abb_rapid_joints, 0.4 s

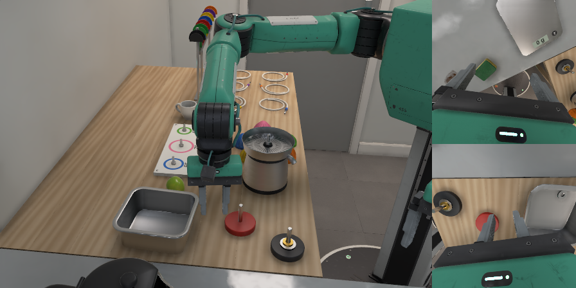R joints 94 32 -103 76 -84 76 -8, 714 -205 1006, 4 5 -100, 77 -64 0, 36. L joints 91 40 -80 91 -89 101 -129, 640 221 1129, 0 0 -100, 0 -100 0, 110. Torso joints 699. Camera 1179 288 1579, -59 -62 -52, -73 68 1
T_ROB_R: MoveAbsJ [93.6,32.4,-102.7,75.8,-83.9,76.5,-7.7], vmax, fine, tool0;
T_ROB_R: g_MoveTo 35.7;
T_ROB_L: MoveAbsJ [91.1,39.7,-79.6,90.6,-89.2,101.0,-128.9], vmax, fine, tool0;
T_ROB_L: g_MoveTo 110.0;
Set_torso [699.4];

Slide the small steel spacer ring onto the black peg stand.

T_ROB_R: MoveAbsJ [91.4,31.1,-100.9,58.2,-82.3,76.6,-17.0], vmax, fine, tool0;
